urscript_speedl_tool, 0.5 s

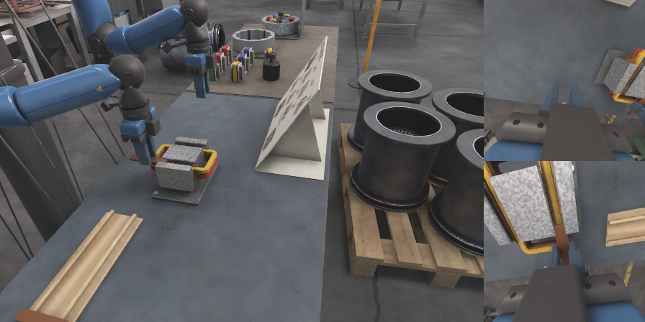R -254 484 675, 0 100 0, -25 0 -97, 20. L -129 416 911, 0 100 0, -24 0 -97, 25. Base. Camera 583, -2 60 80, 100 3 0

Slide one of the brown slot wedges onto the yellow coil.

speedl(in_tool([0.028, 0.001, 0.001, 0.00, 0.00, 0.00]), a=5) # right
rq_move(254) # right
speedl(in_tool([0.000, 0.000, 0.000, 0.00, 0.00, 0.00]), a=5) # left
rq_move(187) # left
set_base([0.000, 0.000, 0.000])
